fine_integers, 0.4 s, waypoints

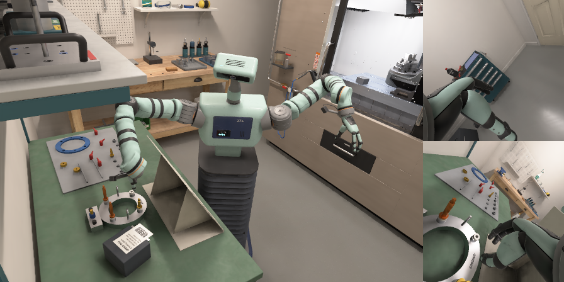R 418 -412 126, -5 0 -100, -97 -24 5, 30, tips 13 18 104, 20 61 106, 5 60 105. L 330 449 304, 0 0 -100, -91 -42 0, 81, tips 13 10 103, 18 -89 104, 3 -90 105. Base. Camera 1344 -140 882, -87 3 -50, 1 100 5
41778,-41210,12592,24415,-19213,-645,2971,1283,1830,10418,2039,6080,10552,504,6043,10501,32972,44917,30375,-26479,16891,20,8060,1270,1032,10331,1780,-8904,10425,342,-8954,10524,0,0,0

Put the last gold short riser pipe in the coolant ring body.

27420,-49299,12615,23519,-20517,-491,2980,1292,1769,10414,2036,6086,10550,507,6050,10498,32926,44825,30430,-26466,16882,18,8060,1269,1031,10332,1783,-8903,10426,342,-8952,10525,-2,1,0
